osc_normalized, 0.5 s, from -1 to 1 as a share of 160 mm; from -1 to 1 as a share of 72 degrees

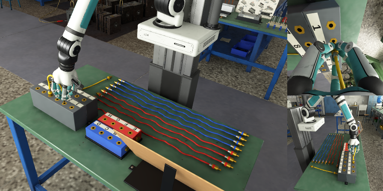R 585 -201 155, 9 -21 -97, 49 -84 22, 13, tips 0 -14 147, 12 -4 147, 9 10 147, -8 13 147, -15 -5 147. Base. Camera 1140 568 798, -70 -44 -57, -57 82 6

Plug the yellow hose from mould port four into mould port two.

[-0.005, 0.006, -0.084, 0.000, 0.000, 0.000, 1.00, 0.000, 0.000, 0.000, 0.000, 0.000, 0.000, 0.000, 0.000, 0.000, 0.000, 0.000, 0.000, 0.000, 0.000, 0.000, 0.000, 0.000, 0.000]
